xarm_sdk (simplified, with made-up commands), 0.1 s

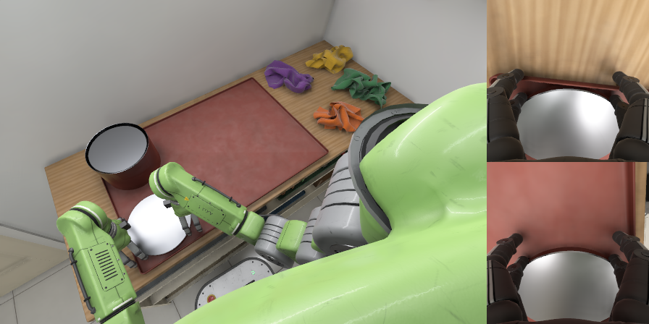R 390 7 21, -1 -1 -100, -98 21 0, 120, tips 18 -68 147, 18 68 146, -18 69 147, -18 -69 147. L 391 219 21, 0 1 -100, 98 18 1, 119, tips 18 68 146, 18 -67 147, -18 -69 146, -18 71 145. Base. Head -30 60. Camera 90 -27 788, 43 -25 -87, -50 -87 0
right.set_servo_cartesian([389.9, 7.2, 20.7, 179.8, -0.6, -102.1])
right.set_gripper_position(812)
right.move_thumb(18.5, -68.4, 146.5)
right.move_index(18.4, 68.0, 146.3)
right.move_middle(-18.4, 69.3, 146.7)
right.move_ring(-18.4, -68.6, 146.5)
left.set_servo_cartesian([391.1, 218.7, 21.3, 179.7, -0.5, 100.1])
left.set_gripper_position(804)
left.move_thumb(18.4, 68.0, 146.4)
left.move_index(18.4, -67.4, 147.1)
left.move_middle(-18.4, -68.9, 145.8)
left.move_ring(-18.4, 71.4, 145.2)
base.move(0.0, 0.0, 0.0)
head.move(-30.0, 60.1)

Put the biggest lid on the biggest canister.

right.set_servo_cartesian([391.9, 7.5, 42.0, 180.0, -0.2, -102.0])
right.set_gripper_position(810)
right.move_thumb(18.5, -68.4, 146.6)
right.move_index(18.4, 67.7, 146.4)
right.move_middle(-18.4, 68.0, 146.4)
right.move_ring(-18.4, -67.7, 146.7)
left.set_servo_cartesian([391.2, 209.5, 43.5, 179.9, 0.3, 102.2])
left.set_gripper_position(816)
left.move_thumb(18.4, 67.9, 146.5)
left.move_index(18.4, -69.6, 146.4)
left.move_middle(-18.4, -67.5, 146.8)
left.move_ring(-18.4, 61.4, 148.2)
base.move(0.0, -0.1, 0.0)
